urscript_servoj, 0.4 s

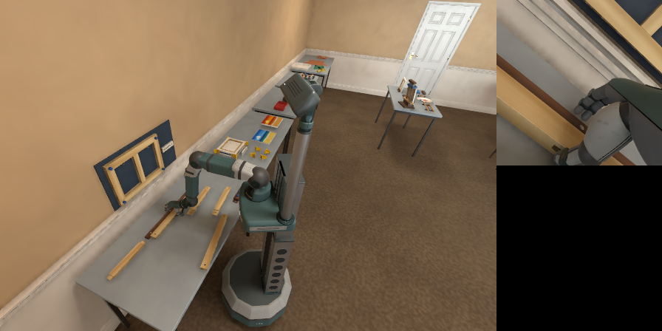R joints 23 80 93 -47 4, 611 -212 29, 29 -7 -95, 86 -43 29, 58, tips 15 9 125, 22 82 125, 4 82 126. Torso joints 786. Base. Camera 206 870 1268, -8 -79 -61, -100 7 4
servoj([0.3979, 1.3986, 1.6231, -0.8236, 0.0785])
rq_move(100)
set_thumb([0.015, 0.009, 0.125])
set_index([0.022, 0.082, 0.125])
set_middle([0.004, 0.082, 0.126])
set_torso([0.786])
set_base([0.000, 0.000, 0.0000])

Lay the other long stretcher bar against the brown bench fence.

servoj([0.3731, 1.3059, 1.7176, -0.8166, 0.1084])
rq_move(116)
set_thumb([0.015, 0.013, 0.125])
set_index([0.021, 0.078, 0.125])
set_middle([0.004, 0.080, 0.126])
set_base([0.000, 0.000, 0.0002])
